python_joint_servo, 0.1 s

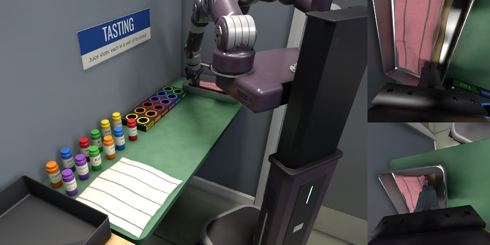R joints -27 56 31 87 -80 18 71, 418 -82 36, 18 -25 -95, -55 78 -31, 3. L joints -14 66 32 50 33 21 19, 559 19 35, 18 -25 -95, -54 78 -31, 2. Torso joints 850. Base. Camera -644 733 706, 74 -40 -54, -46 -89 2
right.servo_j([-0.477, 0.977, 0.548, 1.511, -1.396, 0.316, 1.241])
right.gripper.move(0.003)
left.servo_j([-0.248, 1.156, 0.555, 0.873, 0.574, 0.364, 0.340])
left.gripper.move(0.002)
torso.move(0.850)
base.move(0.000, 0.000, 0.000)

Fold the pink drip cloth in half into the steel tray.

right.servo_j([-0.476, 0.979, 0.544, 1.513, -1.393, 0.316, 1.237])
right.gripper.move(0.019)
left.servo_j([-0.247, 1.159, 0.552, 0.871, 0.570, 0.367, 0.342])
left.gripper.move(0.019)
